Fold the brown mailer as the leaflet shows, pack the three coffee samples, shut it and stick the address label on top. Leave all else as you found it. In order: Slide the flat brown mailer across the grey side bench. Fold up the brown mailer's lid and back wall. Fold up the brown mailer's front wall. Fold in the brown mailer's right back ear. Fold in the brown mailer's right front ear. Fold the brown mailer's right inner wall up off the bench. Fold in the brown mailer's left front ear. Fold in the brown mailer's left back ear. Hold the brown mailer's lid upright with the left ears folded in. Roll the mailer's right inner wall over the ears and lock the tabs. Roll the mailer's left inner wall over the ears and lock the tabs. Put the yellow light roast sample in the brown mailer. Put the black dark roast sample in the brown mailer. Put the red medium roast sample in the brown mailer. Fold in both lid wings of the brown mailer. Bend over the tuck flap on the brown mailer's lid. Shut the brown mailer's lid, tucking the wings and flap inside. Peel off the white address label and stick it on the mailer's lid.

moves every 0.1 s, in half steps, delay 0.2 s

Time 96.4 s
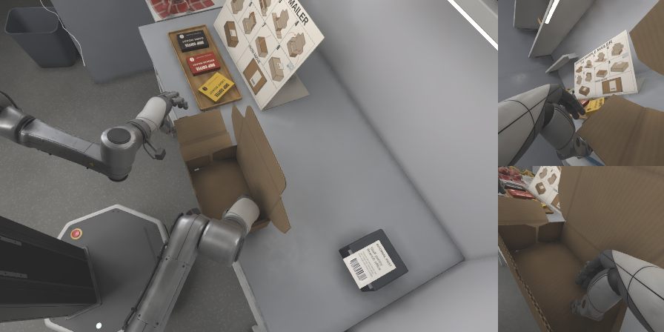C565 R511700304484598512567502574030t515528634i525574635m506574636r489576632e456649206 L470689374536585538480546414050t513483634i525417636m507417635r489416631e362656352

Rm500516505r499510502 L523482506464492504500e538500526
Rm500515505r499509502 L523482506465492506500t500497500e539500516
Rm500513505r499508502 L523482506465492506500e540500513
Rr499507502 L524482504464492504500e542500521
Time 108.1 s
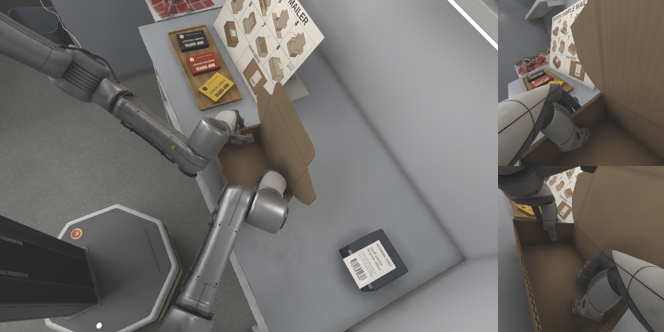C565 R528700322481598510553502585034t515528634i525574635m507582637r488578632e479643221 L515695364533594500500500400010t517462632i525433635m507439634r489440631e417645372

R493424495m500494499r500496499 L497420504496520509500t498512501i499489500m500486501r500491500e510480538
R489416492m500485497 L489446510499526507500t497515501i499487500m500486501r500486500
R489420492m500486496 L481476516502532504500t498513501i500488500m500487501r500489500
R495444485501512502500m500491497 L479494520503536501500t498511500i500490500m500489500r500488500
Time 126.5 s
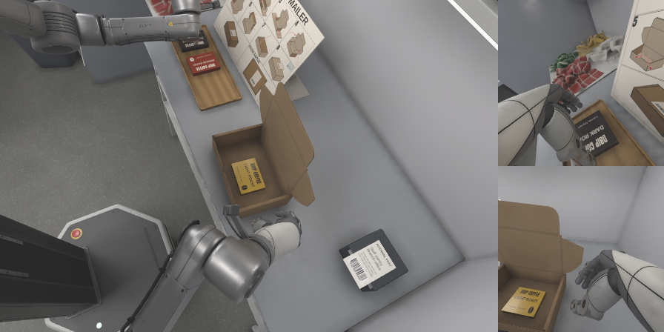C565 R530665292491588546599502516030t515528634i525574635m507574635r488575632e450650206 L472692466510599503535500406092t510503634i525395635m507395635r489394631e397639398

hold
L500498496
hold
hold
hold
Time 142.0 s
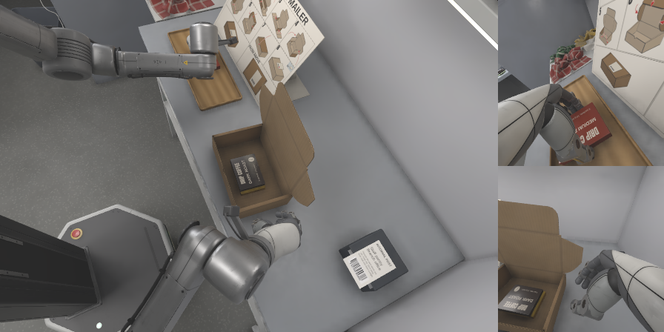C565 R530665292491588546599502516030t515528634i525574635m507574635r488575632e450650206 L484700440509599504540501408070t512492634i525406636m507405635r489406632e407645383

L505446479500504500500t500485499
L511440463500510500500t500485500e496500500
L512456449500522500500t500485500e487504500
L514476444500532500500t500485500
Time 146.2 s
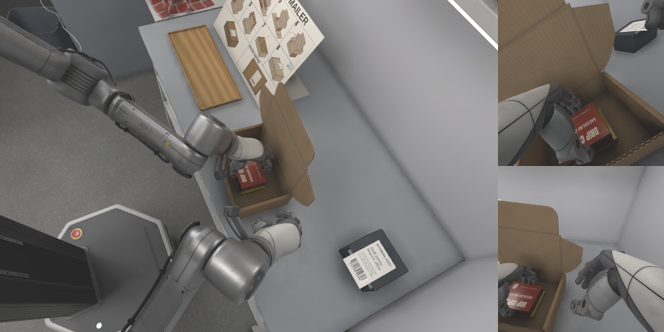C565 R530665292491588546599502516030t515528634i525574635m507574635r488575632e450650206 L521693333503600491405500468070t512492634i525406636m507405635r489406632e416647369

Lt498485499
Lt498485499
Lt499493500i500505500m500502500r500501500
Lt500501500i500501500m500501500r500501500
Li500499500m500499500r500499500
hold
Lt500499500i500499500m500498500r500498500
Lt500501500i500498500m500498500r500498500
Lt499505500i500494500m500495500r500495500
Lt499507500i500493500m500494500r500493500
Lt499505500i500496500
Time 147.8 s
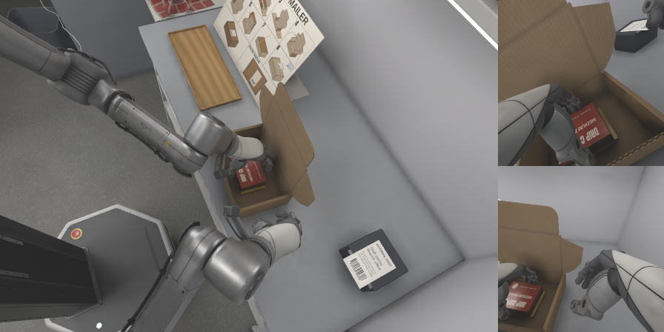C565 R530665292491588546599502516030t515528634i525574635m507574635r488575632e450650206 L521693333503600491405500468087t510501634i525398636m507398635r489397632e416646369

L496436502e520484526
L496466500e513488518
hold
L498498501
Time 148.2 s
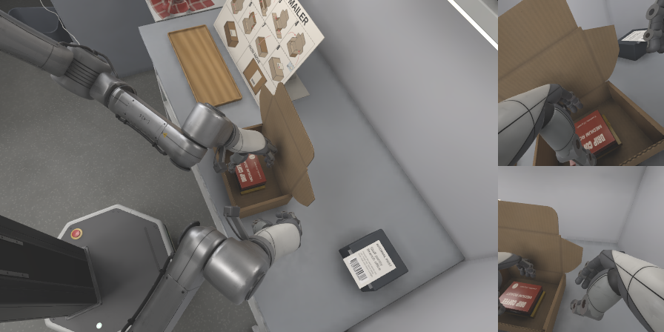C565 R530665292491588546599502516030t515528634i525574635m507574635r488575632e450651206 L521683333503600491405500468087t510501634i525398636m507398635r489397632e418645372

hold
R514484511503496501500t500497500i500502500m500502500r500502500 L495478512495500498500t500497500i500503500m499504500r500502500
R541460529507490501500 L489442532487500496500t501494500i500506500m499507500r500506500
R562444543510488502500i500502500 L485420550481500494500t501491500i500509500m500510500r500509500
R570438546513486503500 L486418561479500493500t502490500i500510500m500511500r500510500e477484561
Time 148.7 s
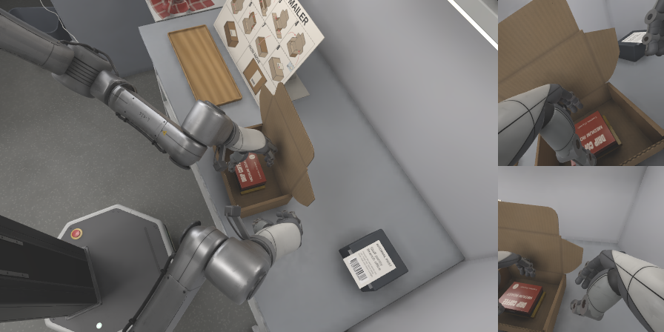C565 R532664292490588547598502517031t515527634i525574635m507574635r488575632e452650206 L521681334504599489405500468085t510500634i525399636m507398635r489397632e418644374

R570436546513486503500 L487422567476500492500t502489500i500510500m500511500r500511500
R569434544513486503500 L486426574476500492500t502490500i500510500m500511500r500511500
R550448533510490502500 L486430579476500492500t502490500i500511500m500510500r500511500
R523474515 L486432579476500492500t502491500i500505500m500505500r500505500
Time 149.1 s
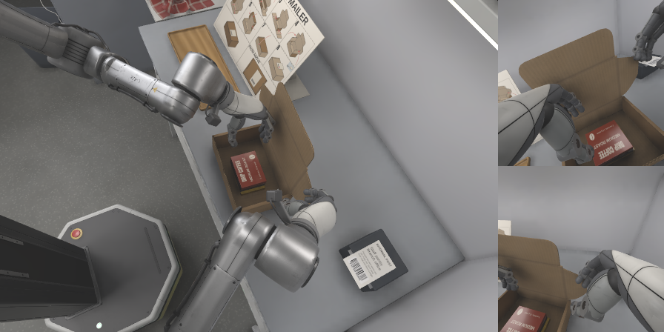C565 R546652302483583553596503528035t514525634i525576635m507576635r488577632e472644211 L519664346509596474405500468061t512488634i525411636m506412635r489410632e412642386

L494438577476500492500t501493500i500505500m500505500r500505500
L511448575476500492500t500498500i500504500r500504500
L536462572479500493500t500501500i500502500m500500501
L560478571481500494500t500496499i499504499m500501500
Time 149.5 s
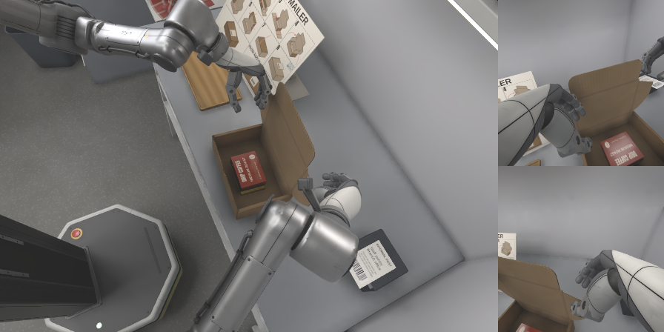C565 R553645307479581555595502532035t514525634i525576635m507576635r488577632e480640214 L517650362515589457405500468040t514477634i525420636m506421635r489419632e405637398

L555488553487500496500t500499500i500501500
L527494522494498496500i500502500
L504496503499498498500t500495499i500503499m500502499
Lt500499500i500499500m501500500
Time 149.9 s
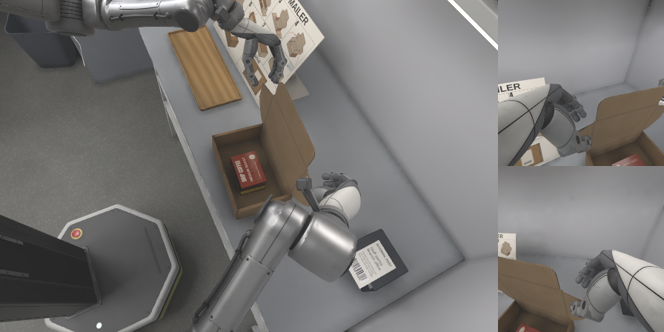C565 R554646307479581555595502532035t514525634i525576635m507576635r488577632e480640214 L529644377518581444405500469035t514475634i525424635m506424635r489423632e410630404

Li500498500m500499500
Lm500499501
hold
L499502498
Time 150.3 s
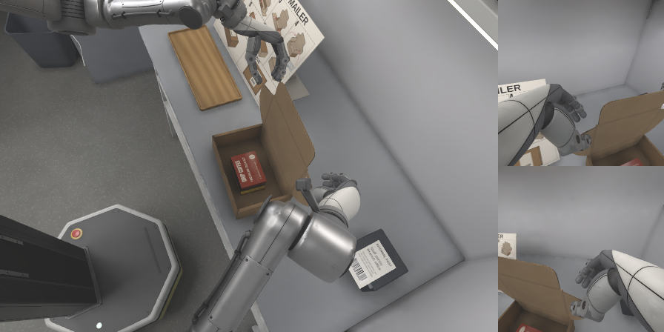C565 R553645307480581555595502532035t514525634i525576635m507576635r488577632e480640214 L528643376519581444405500468033t515474634i525424635m507424635r489423632e410630404

R498498501
hold
L499498498
hold
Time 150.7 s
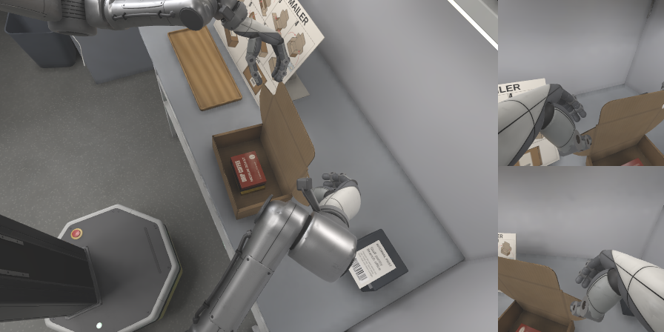C565 R553646307480581555595502532035t514525634i525576635m507576635r488577632e480640214 L529644376519581444405500468034t515474634i525424635m507423636r489423632e410630404

R498502501t500502500i500498500m500499500r500497500 L499502498500498500500t500499500i500501500m500503499r500503500
R494520505t501505500i500495500m500495500r500494500 L497520490499494503500t501496500i500504500m500506499r500506500
R490542512t501509500i500492500m500492500 L496542482500490504500t501493500i500508500m500509499r500509500
R488552517t501507500i500495500r500494500 L500552478499492503500t501491500i500510500m500504500r499506500
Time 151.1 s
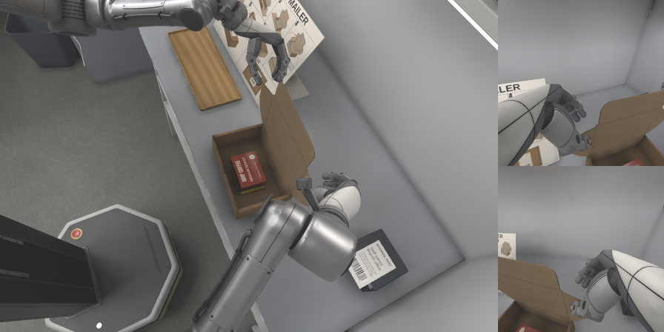C565 R553646307480581555595502532034t514525634i525576635m507576635r488576632e480640215 L529644376519581444405500468034t515474634i525424635m507424636r489424632e410631403

R489550519i500495500m500495500r500494500 L506550477500496500500t500497500i500504500m500504500r499506500
R491544518t501503500i500495500m500496500 L506544481t500498500i500504500m500504500
R493532517500502500500t500503499i500497499m500499500 L505532484500498500500i500501500m500501500
R489518510497514504500t501513496i499493497m500496498 L501518488499494503500t500493498i499505499m500500499
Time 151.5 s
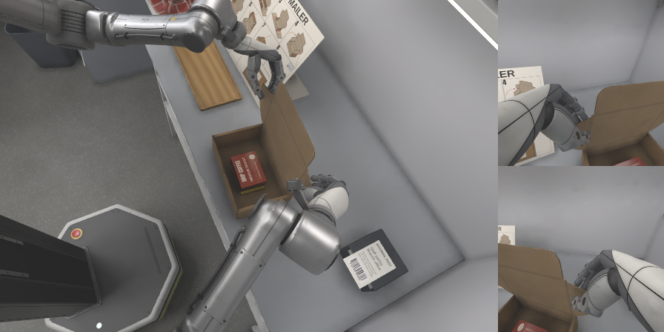C565 R551656311479581555595502532018t516534634i525568636m507568635r488568632e476644217 L529655372520581445407498463017t516466634i525433635m507431635r488432632e409636397

R488508504496526509500t500501500i500499500m500499500 L496508491498486505500t500500501i500501500m500501500
R489500501495532512500t500503499i500498500m500498500 L493502495497474508500t500499501m500502501
R491498500496536513500t500508497i499495499m500497499 L491498496496468511500t500493498i500504499m500502500
R491498500496536513500t499496502i500502501m500500501 L493498495496466513500t502480493i499511496m500505498r501503499
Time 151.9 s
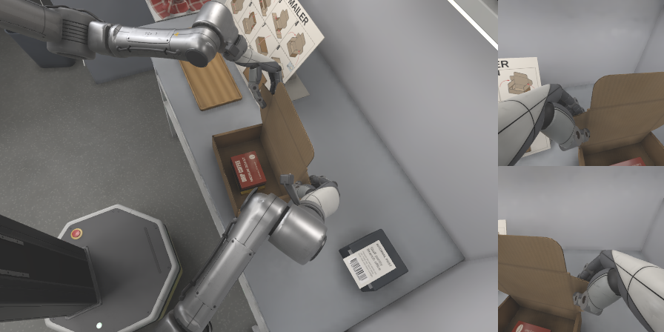C565 R550662313483581556598507520007t517540633i524563634m507564635r488566632e470648224 L530660369522581446411494455013t516464634i525436635m507434635r488434632e409640390

R493496499496536513500t499498501i500502501m500501501r500498499 L495498494494464514500t500501500i500499500m500501500r501501499
R496498500498536514500t499502500i500501500m500499500e495504538 L498498496493464513500t499507502m500499501
R496498502498534514500t500505498i500497499m500497499e508496521 L498498496492466511500t498508502i501493502
R496496502499528512500t500504499i500498500m500498500r500498499e513494513 L498498496494470510500t499505502i500498501
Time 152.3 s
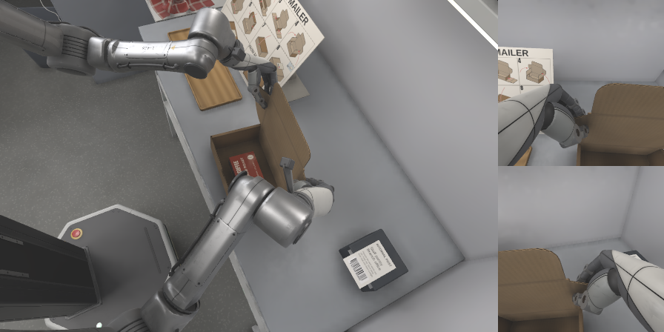C565 R549661313489581558599516496009t517539634i524563635m507564635r488566632e466650231 L529660369527581448424485437002t517457632i524441633m507437634r489434632e411643384

R496496502499524507500t500502499r500498499e514494506 L497498495495476507500
R496498502499520507500t500501500i500501501m500501501r500498499e517492503 L499498494496480506500r499503499
R496498502499520507500m500501500r500498499 L498498496496480506500t500499500e514498488
R497498504500526509500t500501500i500502500r500499499e509496522 L500498496495474507500t501497499e519492502
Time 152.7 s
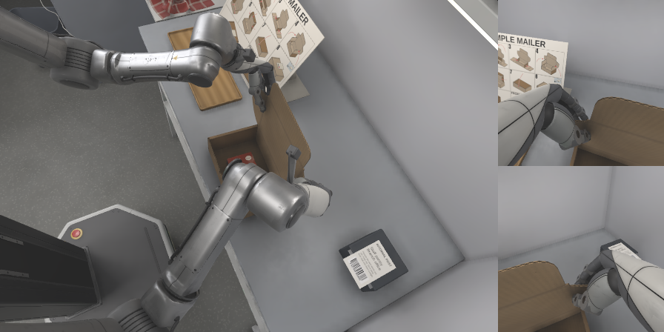C565 R549661314495581559593525473008t516537634i524561635m507562635r488568632e468649234 L529660368534580451442476422016t515467635i525435635m507436635r489433632e414645375

R498498505499534512500e519492520 L502500495493468508500t501496499r500504499e523490502
R496498506499536512500r500499500e520490521 L502498495493464508500t501495499r500505499e526488503
R496500504499538512500r500499500e519490520 L500498491493462508500t501494498r500506499e525484510
R491498504502538513500t500501500e518490522 L496498491491462509500t501493498r500507498e526486507
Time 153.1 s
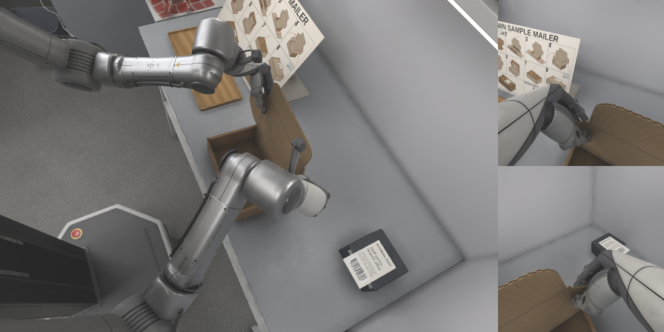C565 R549661314501581559585530457010t516536634i524562635m507563635r488572632e469649237 L530660368538580454458471414016t515468635i525436635m507436635r488432632e416644375

R491498504504538512500r500497499e521490516 L496498491490464507500t501493498r500508498e527488500
R489500505504536512500r500497499e526488512 L495500489490464507500t501493498e525490496
R487500504504536512500e520488517 L494498487489462505500r500508498e525488496
R485500505504536512500r500498499e514490520 L493498486489462505500t501494499r500507498e523486502
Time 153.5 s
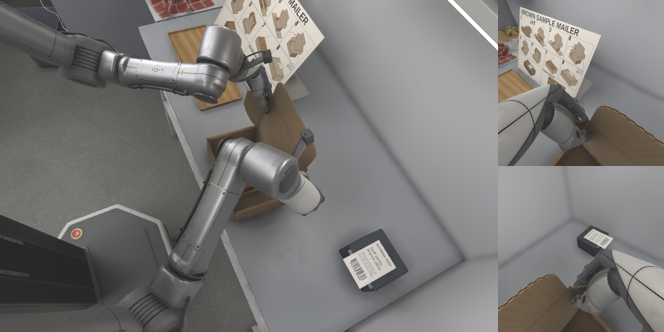C565 R549661314511580558568537436010t516537634i524563635m507564635r489574632e473647240 L530660368545580461484465408014t516466635i525436635m507436635r488433632e420642377

R481498507504534509500e509494522 L490498485489466505500e523486506
R479498508504524507500m500499500e504496516 L489498483493478504500e514492502
R479500508502510504500r500499500e504498507 L489498483496490502500t500498500e506498495
R485500505501504502500e504498503 Lm500503499
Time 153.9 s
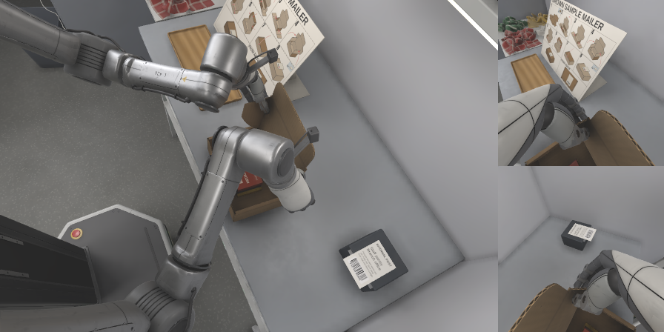C565 R547661315521580557546543422010t516538634i524563635m507565636r489573632e475646242 L528660366552580469510458410010t517461634i525436635m507434636r489435632e424640377

Lt500501501m499505499
L501500493t500502500m499505498
L501500493497500499500t499503500m499506498r500503498
Lt499504501m500506498
